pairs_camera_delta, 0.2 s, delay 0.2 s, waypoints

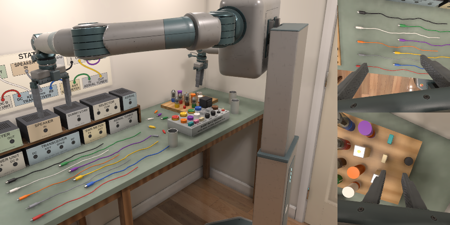R 211 -196 2177, -5 90 42, 54 -33 77, 39. L -451 -15 1241, 3 93 37, 51 -34 79, 128. Base. Camera 1577, -3 -93 -37

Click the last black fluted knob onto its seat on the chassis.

R: position x=-5 y=+21 z=+71 rotation rx=+0.9 ry=+6.6 rz=+3.5 | L: position x=+0 y=+0 z=+0 rotation rx=+0.1 ry=+0.0 rz=+0.0 | base forward=+0 left=+0 turn_left=+0.0
